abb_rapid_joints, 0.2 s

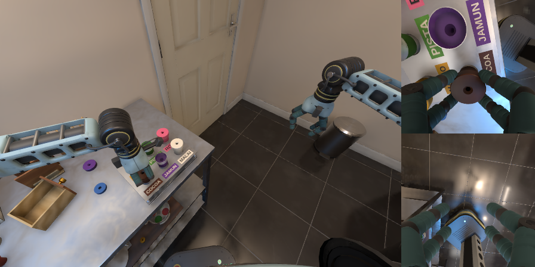R joints 79 73 -79 87 -94 90 -37, 478 -450 975, 0 -1 -100, -64 -77 0, 48, tips 19 -32 131, 19 32 132, -19 32 131, -19 -32 131. L joints 81 48 -91 122 -100 87 -81, 388 142 939, 1 2 -100, -90 -43 -2, 26, tips 19 20 129, 19 -21 130, -19 -21 130, -19 21 130. Torso joints 724. Base. Head -8 50. Camera 128 -12 1419, 64 -9 -77, -14 -99 0
T_ROB_R: MoveAbsJ [78.6,73.3,-78.7,87.0,-93.8,90.2,-37.1], vmax, fine, tool0;
T_ROB_R: g_MoveTo 48.3;
T_ROB_R: Set_thumb [18.7,-32.2,131.1];
T_ROB_R: Set_index [18.6,32.4,131.5];
T_ROB_R: Set_middle [-18.6,32.0,131.5];
T_ROB_R: Set_ring [-18.6,-32.5,131.3];
T_ROB_L: MoveAbsJ [81.5,48.3,-91.0,121.6,-99.7,87.5,-81.1], vmax, fine, tool0;
T_ROB_L: g_MoveTo 25.5;
T_ROB_L: Set_thumb [19.4,20.5,128.8];
T_ROB_L: Set_index [18.6,-21.3,129.9];
T_ROB_L: Set_middle [-18.6,-20.7,129.8];
T_ROB_L: Set_ring [-18.6,20.9,129.6];
Set_torso [723.5];
Set_base [0.0,0.0,0.0];
Set_head [-8.0,49.9];

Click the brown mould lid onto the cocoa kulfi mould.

T_ROB_R: MoveAbsJ [78.7,73.4,-78.6,87.2,-93.8,90.4,-37.0], vmax, fine, tool0;
T_ROB_R: g_MoveTo 48.4;
T_ROB_R: Set_thumb [19.0,-32.0,130.9];
T_ROB_R: Set_index [18.6,32.3,131.6];
T_ROB_R: Set_middle [-18.6,31.9,131.5];
T_ROB_R: Set_ring [-18.6,-32.4,131.3];
T_ROB_L: MoveAbsJ [81.3,48.6,-91.0,121.8,-99.6,87.3,-81.1], vmax, fine, tool0;
T_ROB_L: g_MoveTo 26.0;
T_ROB_L: Set_thumb [19.4,22.5,128.8];
T_ROB_L: Set_index [18.6,-23.4,129.9];
T_ROB_L: Set_middle [-18.6,-22.8,129.8];
T_ROB_L: Set_ring [-18.6,23.0,129.6];
Set_base [-0.1,0.0,0.0];
